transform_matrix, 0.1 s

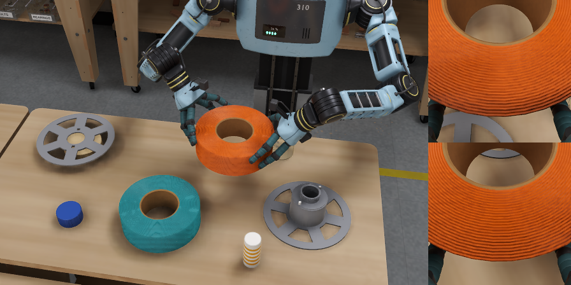R 457 -180 152, 28 60 -75, 91 -42 -1, 112, tips 18 -84 120, 19 85 120, -19 63 131, -19 -62 131. L 503 -30 152, -10 -66 -75, -99 15 0, 112, tips 18 81 121, 19 -84 120, -19 -62 132, -19 59 132. Base. Camera 1511 12 1089, -72 -12 -68, -16 99 -1
right matrix: 0.320 0.906 0.278 0.457 0.675 -0.424 0.604 -0.180 0.664 -0.006 -0.747 0.152; gripper: 0.112; thumb: 0.018 -0.084 0.120; index: 0.019 0.085 0.120; middle: -0.019 0.063 0.131; ring: -0.019 -0.062 0.131
left matrix: -0.114 -0.988 -0.104 0.503 -0.737 0.154 -0.658 -0.030 0.666 0.002 -0.746 0.152; gripper: 0.112; thumb: 0.018 0.081 0.121; index: 0.019 -0.084 0.120; middle: -0.019 -0.062 0.132; ring: -0.019 0.059 0.132
base: 0.000 0.000 0.000

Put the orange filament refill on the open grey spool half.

right matrix: 0.268 0.933 0.239 0.486 0.689 -0.359 0.629 -0.130 0.673 -0.004 -0.740 0.165; thumb: 0.019 -0.081 0.122; index: 0.019 0.078 0.124; middle: -0.019 0.053 0.134; ring: -0.019 -0.052 0.134
left matrix: -0.069 -0.996 -0.064 0.518 -0.737 0.094 -0.669 0.013 0.672 0.001 -0.740 0.163; thumb: 0.019 0.078 0.124; index: 0.019 -0.076 0.125; middle: -0.019 -0.052 0.134; ring: -0.019 0.052 0.133
